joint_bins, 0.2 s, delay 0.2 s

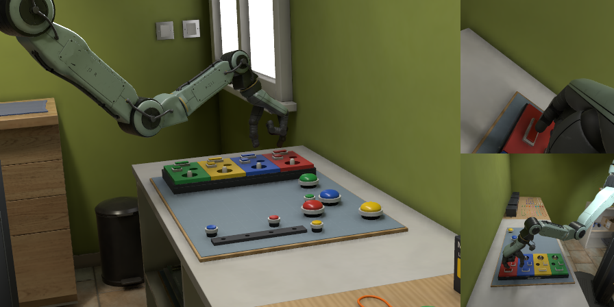R joints -44 39 74 -13 -86 23, 603 481 94, -11 -4 -99, 94 33 -12, 34, tips 19 20 149, 20 93 150, 8 52 89, -13 49 79. Torso joints 611. Base. Camera 678 -1611 572, -9 97 -24, 100 8 -5

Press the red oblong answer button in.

128 126 122 128 135 129 75 128 128 128 128 128 128 128 128 128 128 128 128 128 128 128 128
